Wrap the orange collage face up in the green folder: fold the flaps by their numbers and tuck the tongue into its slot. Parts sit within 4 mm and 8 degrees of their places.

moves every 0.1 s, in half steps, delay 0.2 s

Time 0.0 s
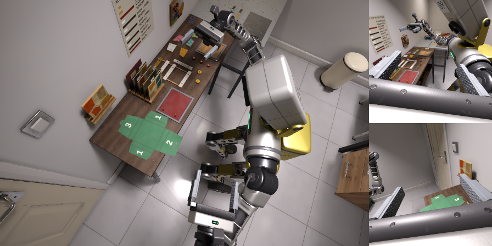C567 R518642387435507425424501565110e604688444 L534635265523507597593526476110e545699207

hold
R500494500 L500494500
R500480500e500480500 L500480500e500480500
R500464500e500464500 L500464500e501464502
R500456500e502456499 L500456500e501456502
R500460500e502458499 L500460500e501460502
R500470500e500468500 L500470500e501470502
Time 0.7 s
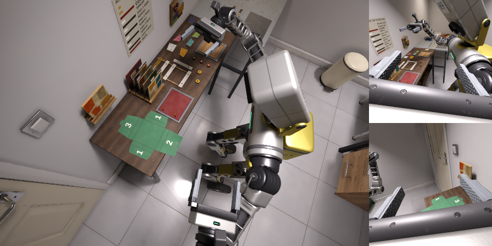C567 R518635387435507425424501565110e604682444 L534628265523507597593526476110e545692207

R500486500
hold
hold
hold
L500498500
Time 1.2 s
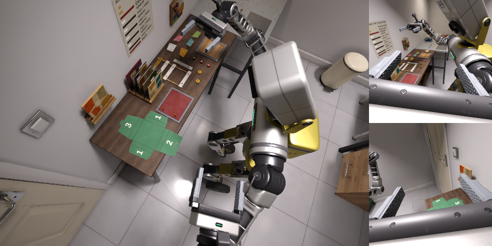C567 R518631387435507425424501565110e604678444 L534624265523507597593526476110e545688207

B500500501
B500500508
B500500523
R500500497 L502500499 B501500539
R499500496 B501500553
B502500563
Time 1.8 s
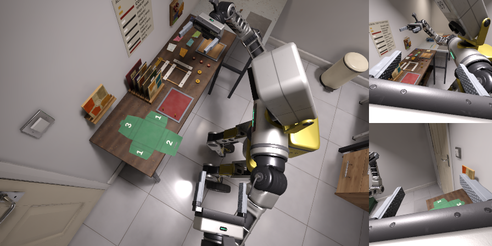C567 R514631381439507421421501561110e596678444 L537624260517507598595526481110e552688203

L500500497 B502500570
B501500572
B501500570
R500498500 B501500563
B501500553
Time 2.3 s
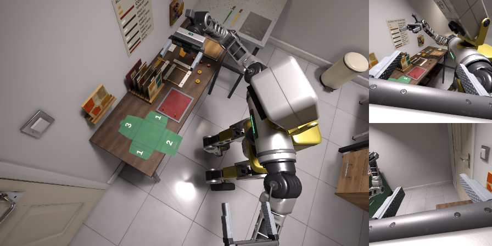C567 R500631356461507408408501539110e563677438 L552624245492507599596526506110e580688194

B501500539
R501500502 L500500503 B501500523
B503500508
R501500504 B512500500
B528500498
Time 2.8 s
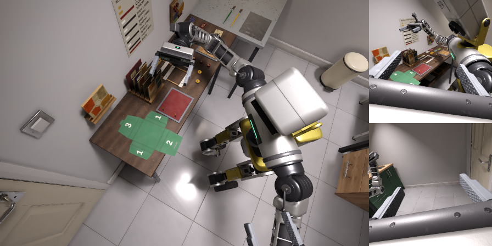C567 R495631343473507404404501527110e548677431 L561624239480507598595526518110e595688191

B543500499
B553500500
B556500501
B553500501
B543500500
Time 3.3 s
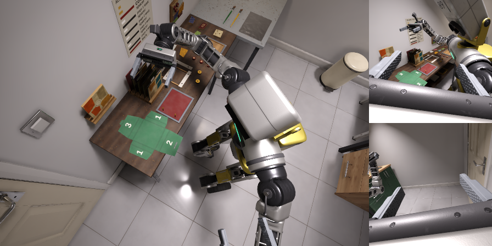C567 R473631339472507404404501528110e527677427 L539624235480507598595526517110e573688187

B529500500
B512500499
R506498501 B501500494
B498500484
B499500472
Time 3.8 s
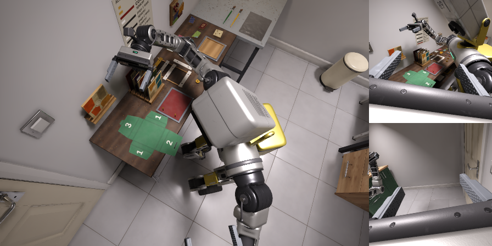C567 R460631337472507404404501528110e514677424 L525624232481507598595526517110e559688184

L494500502 B500500460
B501500449
R502500503 B501500440
B501500433
B501500427
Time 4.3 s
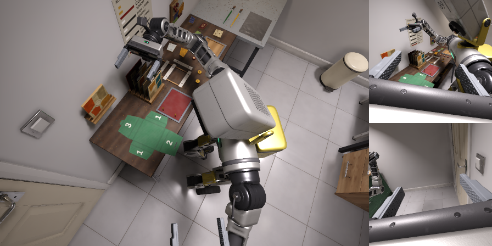C567 R467631354457507410410501543110e533678432 L514624240496507600597526502110e540688187

B502500423
B501500421
B501500420
B501500421
L500500500 B501500425
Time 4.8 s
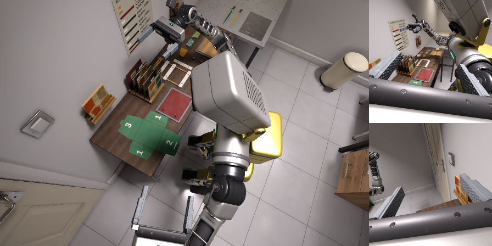C567 R483631381434507425425501566110e569678437 L496624258524507597593526474110e507688200

B501500431
B500500437
B500500445
B500500455
B501500466
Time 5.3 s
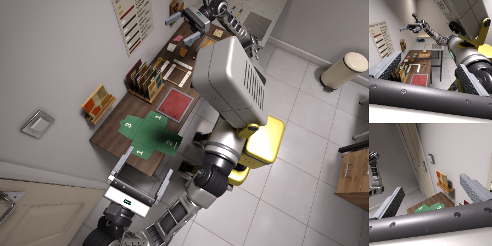C567 R503631400417507444444501583110e600678433 L486624278548507588584526452110e482688219

B501500478
R497500500 B500500490
R496500498 L500500497
hold
hold
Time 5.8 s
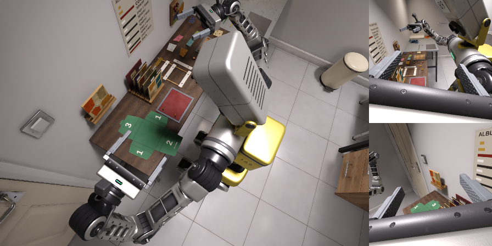C567 R509631404414507450450501587110e609678430 L484624284554507584580526446110e476688225

hold
hold
R486540473504506485460 L481544521491496504460
R474582445508512470460 L462588544480490509460
R467602433509516464460 L454608552474488511460
R470600433509516464460e482472513 L454608549474488511474
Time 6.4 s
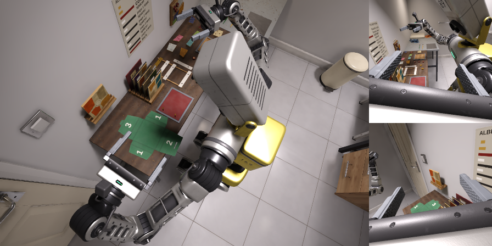C567 R507637400413514453453503588087e612673431 L481630287552512585581525447081e477691226

R471600435509516464460e439512518 L455608551474488511500
R471598435509514464467 L452606551475488510500
R471598435511516463500 L452606551474488511500
R471598435511516463500 L454606549474486511500
R471596435510516466500 L454606549474486511500
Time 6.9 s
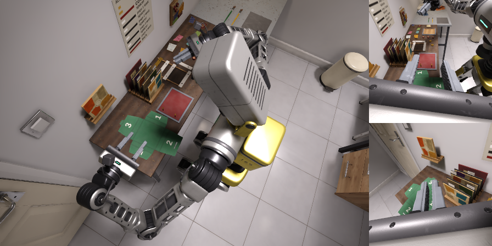C567 R499664383418546467467509594000e595674434 L469658300540536584584521450044e480697227

R474596435510516466500 L453604548475488510500
R475596437511516463500 L453604548475488510500
R475598437511516463500 L453604548475486510500
R477598436509514464500 L455604547476486512500
R477596440509514467500 L456602545476488512500
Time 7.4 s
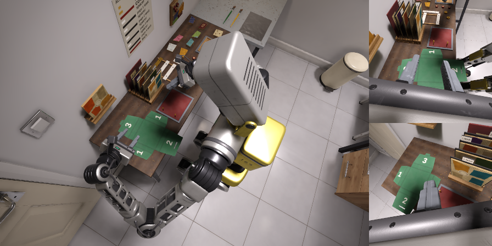C567 R492689365434573483484507598000e561683427 L457686313527559576587518455044e480698229

R480596451508514470500 L464600543478490511500
R484596463508512473500 L472598540481490508500
R486596476505508479500 L481594535485490506500
R486594488503506483500 L489592530487492506500e511528526
R488594496502506486500 L497592527489494505500e517532525
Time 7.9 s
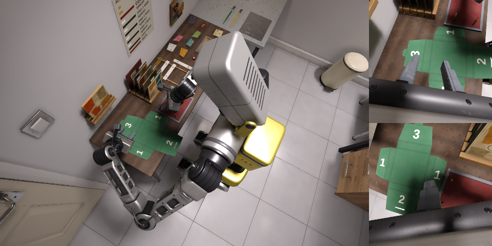C567 R486715352455589497497502600000e544691413 L448714325515574565590517459044e479703236

R488586501504504488500 L502586523491496504500
R493554500503502493500 L502554513
L501518504498498501500
hold
hold
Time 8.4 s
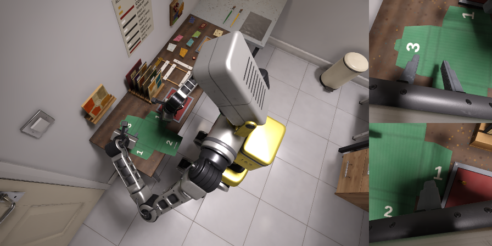C567 R484735351464593501501500600000e544696409 L447733330510580560591517461044e482708240

hold
hold
R500520503 L500520500
R500538503 L501538502
R501540502 L501540502
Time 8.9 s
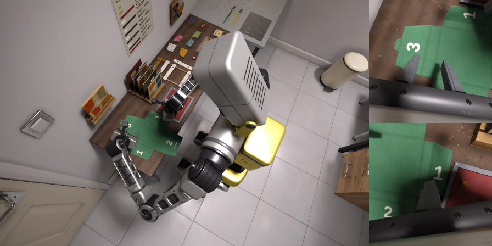C567 R484736352464593501501500600000e545697409 L447734330510580560591517462044e482708240

R499528498 L499528498
R494514485500496503500 L496514481501496502500
R488504469499492506500 L494504460500492500500
R485502462499490506500 L493504449500490500500
R484502460499490506500 L493504449500490500500
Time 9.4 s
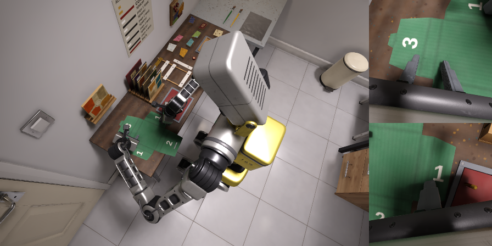C567 R483742349462593499499500600000e546699407 L447740327508579560592518464044e485709237

R484502463500490507500 L493504449498490501500
R482502461500488507500 L493504449497488500500e522488462
R482502461499488506500 L493504449497490500500
R485502462499490506500 L493504449500490500500
R484502463497490507500 L493504449500490500500
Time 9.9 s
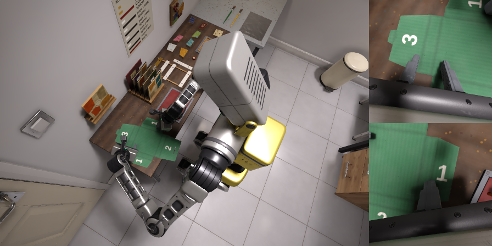C567 R478742339458590495489500599000e541700401 L445740314502580561595517474044e490705226

R485502462497490507500 L495504447498490501500
R482502461499490506500 L493504449498490501500
R482502461499490506500 L493504449498490501500
R482502461499490506500 L494504446497490500500
R485502464498490504500 L494504450497490500500
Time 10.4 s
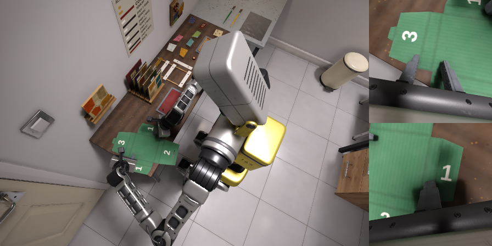C567 R474742329453588491480500598000e537700396 L443740301496579561597518483044e497700216

R489502478498494504500 L495504469
L499504488
hold
R500502500
L497500502
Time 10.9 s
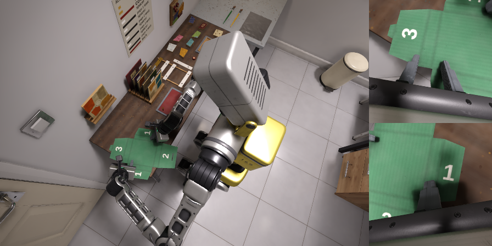C567 R472742324451586488475500597000e535701393 L443740294494579560598517487044e500697212

L475490513
L449478528e454510535
L428480543e439518555
L416488551e431522573
L411494555
L411496555
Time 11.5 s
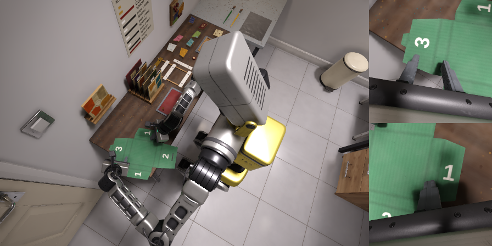C567 R472742324451586488475500597000e535701393 L431737301494580560598517487044e487700223

L417506549
L427516539501500502500
L456522521
L486520508
L504512499
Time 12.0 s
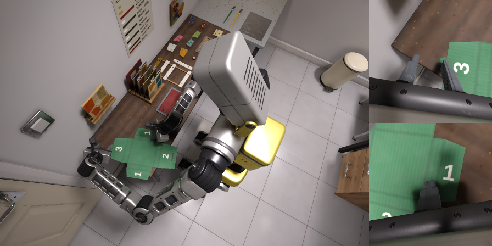C567 R472742324451586487475500597000e535701393 L410738313495580560598517486044e474702243

L512504499
L509496499
L506492498
L509490499
L512490499
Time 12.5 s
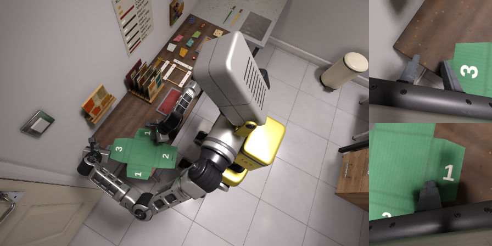C567 R472742324451586488475500597000e535701393 L411740313493580560597518487043e475702241

R498502501500500500500 L516492498
L517494500
R497502502 L520500501
L517506500
L514510500
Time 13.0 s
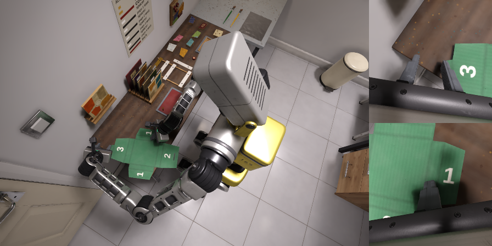C567 R473742324452587487475500597000e535701393 L414737312493580560597518487043e477702238

L512510499
L510508500
L506506501
hold
hold
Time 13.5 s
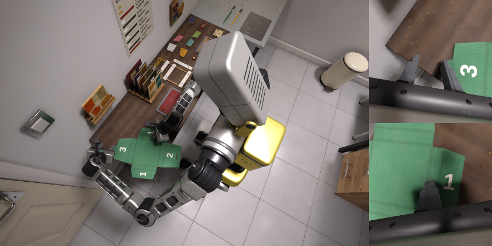C567 R472742324452587487475500597000e535701393 L416739312493580560597518487043e478703237

hold
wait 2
L504496499
L514474500e503498493
L523454498
L519464499
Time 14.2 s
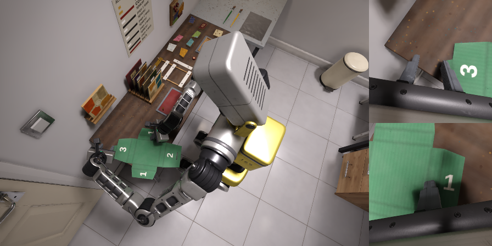C567 R472742324451587487475500597000e535701393 L417738312493580560597518487043e479702236

L509486499
hold
hold
R498504501 L490522500500496500500
R498506501 L480542499500492500500
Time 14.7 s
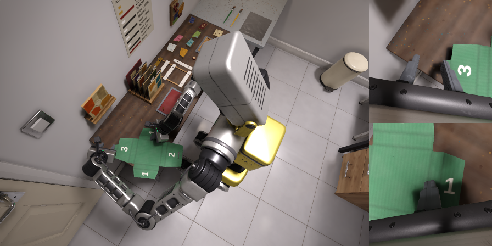C567 R472742324451587487475500597000e535701393 L420733312494580560597518487043e479701234

R498508501 L484542499
L496526498
L506512498
L509504499
L507498500
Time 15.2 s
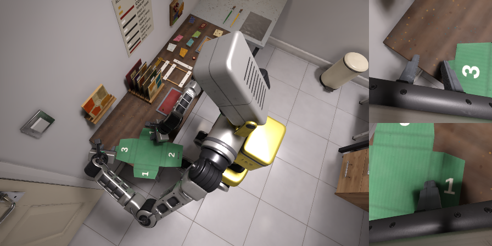C567 R472742324451586487475500597000e535701393 L418740312491579560598518490044e480703236

L507492500
L510488500
L513490501
L517494500
R498510501 L518496502
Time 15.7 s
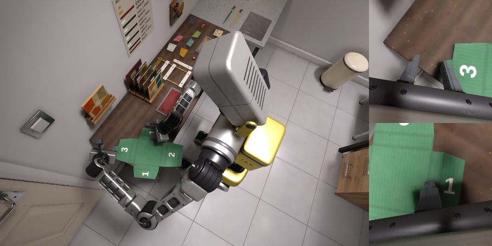C567 R472742324451586487475500597000e535701393 L419738311490580560598519491043e481703234

L520502501
L517510500
L512510499
L507512500
L504510499
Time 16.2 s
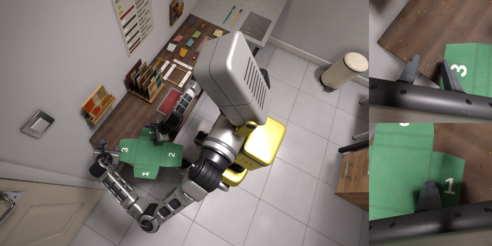C567 R472742324451586487475500597000e536701393 L423738311491580560598518490044e483703231

L502508499
R498506501
L497502500
R492504499 L490502500499502498500
R485504496500504500500 L483502500
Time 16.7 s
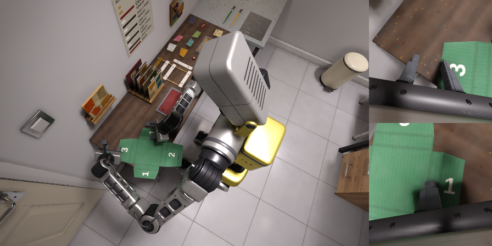C567 R472742324451586487475500597000e535701393 L424740311492579560598518490044e483703231

R479504495 L477502502500504500500
R478504493502504499500 L476502500500506500500
R478504493502506499500 L476502500
R481504494 L478502501501504502500
R488504496
